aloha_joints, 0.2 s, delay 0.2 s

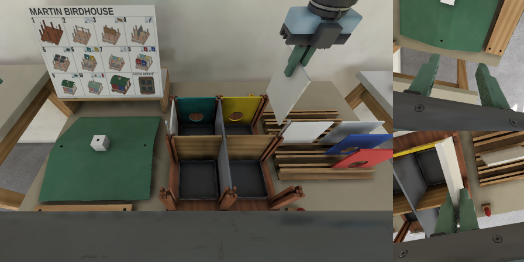R joints 148 40 -113 96 -66 87 49, 515 -228 1076, 0 0 -100, 1 -100 0, 5. L joints 146 72 -99 107 -75 107 -52, 424 409 1104, -1 1 -100, -100 -2 1, 50. Torso joints 421. Base. Head 0 56. Camera 178 -1 1317, 57 0 -82, 0 -100 0
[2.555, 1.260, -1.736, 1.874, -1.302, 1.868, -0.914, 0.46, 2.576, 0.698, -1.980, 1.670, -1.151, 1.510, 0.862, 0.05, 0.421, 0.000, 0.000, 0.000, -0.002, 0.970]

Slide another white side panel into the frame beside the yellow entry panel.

[2.555, 1.260, -1.736, 1.875, -1.302, 1.868, -0.913, 0.46, 2.578, 0.711, -1.981, 1.703, -1.156, 1.502, 0.879, 0.00, 0.421, 0.000, 0.000, 0.000, -0.002, 0.970]
